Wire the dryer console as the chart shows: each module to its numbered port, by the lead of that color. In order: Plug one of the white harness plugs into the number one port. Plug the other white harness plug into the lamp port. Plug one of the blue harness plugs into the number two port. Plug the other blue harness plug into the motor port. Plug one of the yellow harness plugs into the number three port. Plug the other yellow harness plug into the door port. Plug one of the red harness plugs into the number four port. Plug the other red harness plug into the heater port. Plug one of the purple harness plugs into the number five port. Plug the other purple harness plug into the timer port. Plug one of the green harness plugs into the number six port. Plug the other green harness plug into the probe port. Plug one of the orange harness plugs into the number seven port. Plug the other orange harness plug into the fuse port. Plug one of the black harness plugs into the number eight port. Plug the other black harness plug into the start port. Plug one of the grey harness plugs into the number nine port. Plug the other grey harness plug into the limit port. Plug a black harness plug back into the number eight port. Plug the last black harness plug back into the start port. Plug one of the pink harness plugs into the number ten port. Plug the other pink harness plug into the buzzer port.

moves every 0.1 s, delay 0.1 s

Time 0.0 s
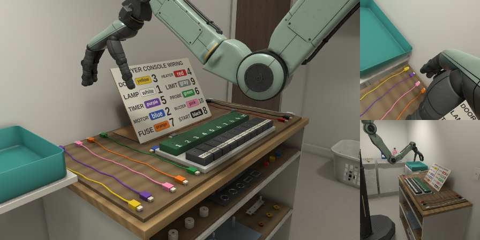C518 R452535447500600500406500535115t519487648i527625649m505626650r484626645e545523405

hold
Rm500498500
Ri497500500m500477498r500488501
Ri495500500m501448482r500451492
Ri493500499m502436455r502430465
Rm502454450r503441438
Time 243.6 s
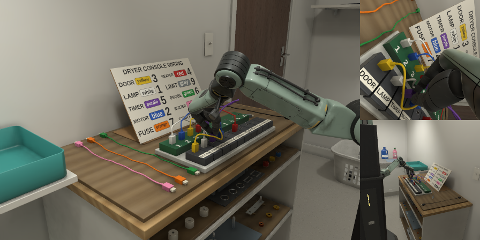C518 R525575463535585540425500566000t520546649i522567651m508552589r487549579e611553414

Rm500500496r500500496
Rm500500496r500500497
Rt504533484m500500496r500500497
Rm500500496r500501497
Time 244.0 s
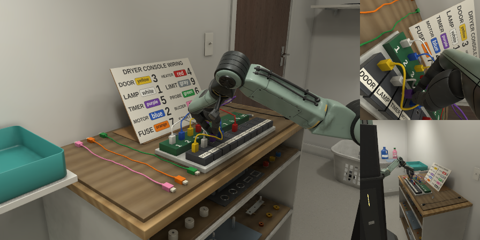C518 R525575463534585540425500566000t520547649i522565650m508553583r487549574e611553414

Rm500500496r500501497
Ri507466483m500500496r500501497
R501502501500500501500
R501504501501500502500m500501498r500501498
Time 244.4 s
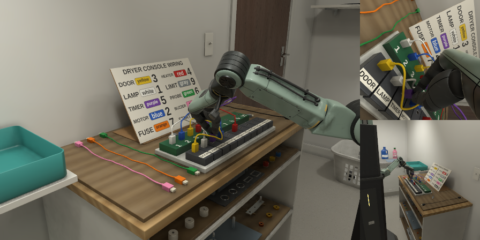C518 R525575463534585540425500566000t520547648i522565650m508553578r487550570e611553414

R501506500502500502500
R501508500502500502500
R501510500502500502500m500501499r500501499
R501512500502500502500
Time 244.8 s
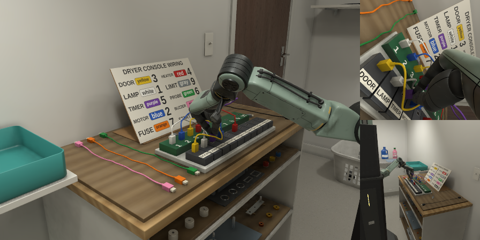C518 R525575463531585542425495566000t518548648i522566651m508554576r487551568e613554414

R502514500502500502500
R503515500502500501500
R503515500500500500500
hold
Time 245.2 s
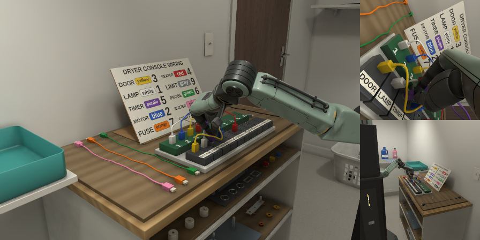C518 R524576463527585546425489565000t515550647i522567651m508554576r487551568e615555413

hold
R505515500500500499500
R507516499500500500500
R507517499500500500500
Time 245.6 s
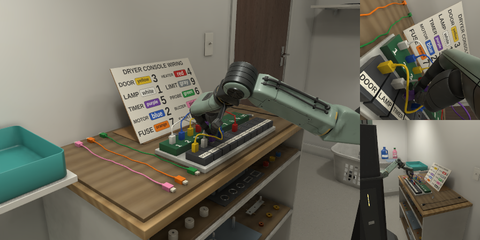C518 R524576463526585547425487565000t515550647i522567651m508554576r487551568e616556412

R506518499
hold
hold
R502506500t508529487
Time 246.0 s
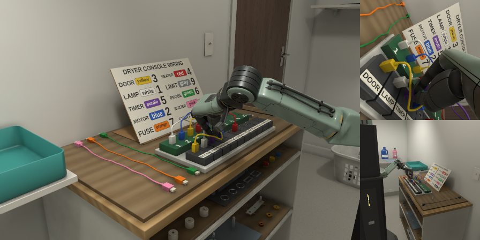C518 R525577463524584548425484565000t515550647i522567651m508554576r487551568e619556412

R500499500t507519492i505474488m500500502r500499502
R499498501t505500499i501495497m500498508r500497507
Rt504487501i499509499m500499508r500498508
Rt504487501i499512500m500499510r500499507
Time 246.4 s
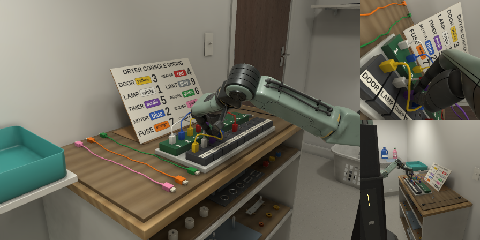C518 R525577463525584547425486565000t516548648i522566650m508554579r487550570e618556412

R500498499t503487501i498513500r500500506
R498497498500500501500t500495500i499506500m500499504
R497495496500500502500t500499500i500501500m500500502
R497490494500498502500
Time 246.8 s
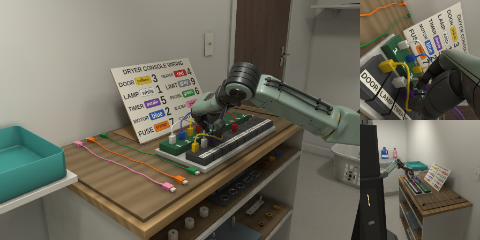C518 R525576462525585547425486565013t520534648i520579650m508553589r487549579e617556412

R496484491499496502500i500499500
R494476487497493501500t500501500
R492468485494489500500
R491463483493483497500
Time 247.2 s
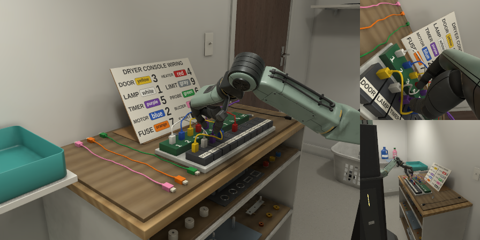C518 R522569458520586546422486560012t520535648i521578650m508553589r487549580e616556412

R489461482493479495500
R485466481493477493500
R480475481494475491500
R475486481495474488500
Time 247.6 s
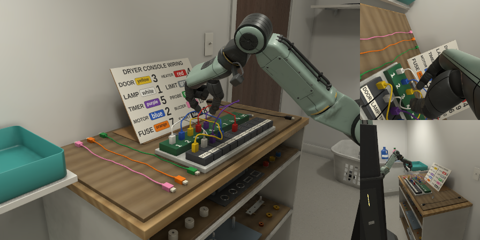C518 R517553450513590542406496535011t520535648i521578650m508553589r487549580e608552413

R472496481495475485500
R473504483494476484500
R478509487494476483500
R485516491493477482500
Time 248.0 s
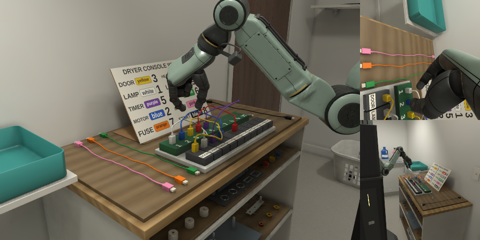C518 R506550442516590541402519497011t520535648i521578650m508553589r487549580e593544416

R490522495492479482500
R494526499490481482500
R497528500489482482500
R499529501489483484500
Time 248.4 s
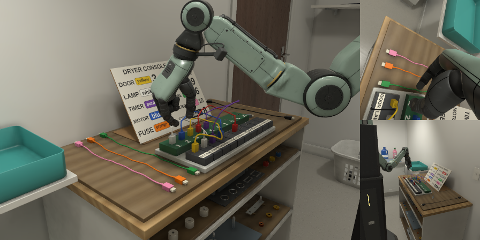C518 R501559439528588539417542464011t520535648i521578650m508553589r487549580e583535420

R499528501489485486500
R500528501489488490500
R500530501491491495500
R501529501494495499500
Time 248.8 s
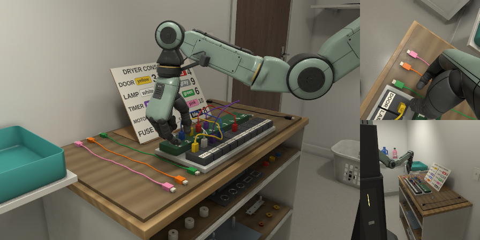C518 R501572439539586532439551439011t520535648i521578650m508553589r487549580e575527425

R500524500
R500519500
R500513500
R501506500
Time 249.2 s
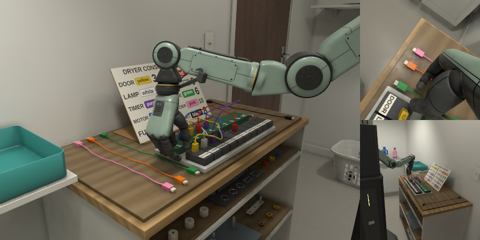C518 R501583439539587530443548434011t520535648i521578650m508553590r487549580e576527427

R501502500
hold
R500500500
Rt500499500
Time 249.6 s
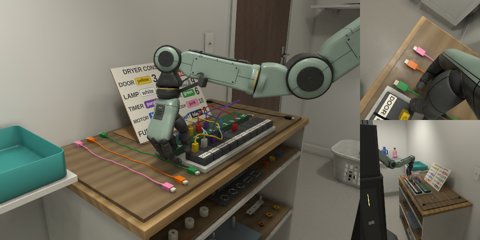C518 R501585439539587530442548434011t520535648i521578650m508553590r487549580e576527427

R500502500t499503500i500497500
R500504500i500496500
R500507500t500504500
R500510500t500504500i500496500
R501511499i500496500
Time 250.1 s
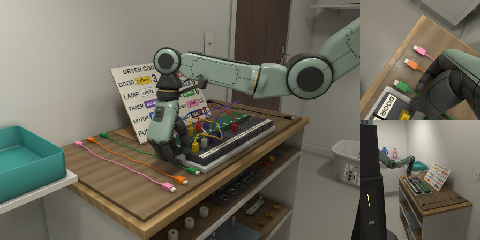C518 R501586439539587530442548434006t519538648i521574650m508553590r487549580e576527427

R503511498t500503500i500496500
R507507494t500503500i500496500
R511503490t500503500i500496500
R514501487t500501500i500498500
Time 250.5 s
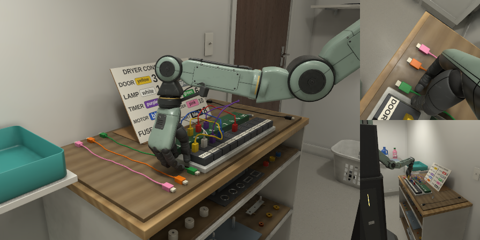C518 R503591438539587530442548434001t519542648i521570650m508553590r487549580e578529426

R517501486t501509497i501491497m500500498r500500498
R518501485t502516495i502485494m500499496r500500496
R517502485t503517494i503485494
R516502488496500502500t502512496i502490496m500500496r500500497
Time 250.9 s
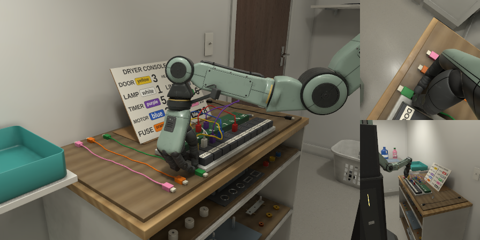C518 R509591432538587530442548434000t519547647i523562648m508552588r487549578e585537422

R515501491491500507500t501503499i500498500m500500496r500500497
R514500495486500512500t500495502i499507503m500501504r500500504
R513500498481500516500t500497501i499504501
R513503499480500516500t501497501i499505501
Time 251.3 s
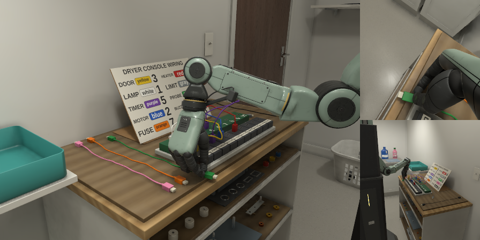C518 R515591427528594519438533429000t519547647i522564649m508552584r487549575e596545422

R513507497482500513500t502499501i500502500
R513511494488501508500i500501501
R513515491494501503500t505499502
R510516491t507497502i500499500
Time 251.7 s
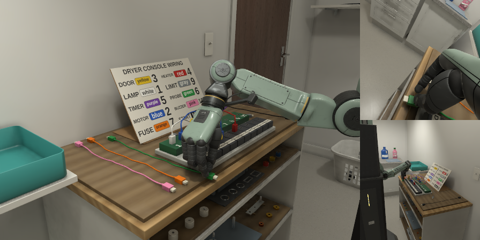C518 R519590425508600496434502425000t515547647i522568650m508553589r487549579e609551425

R508517492498500499500
R503513495t505496502
Rt499497501
Rt498499500
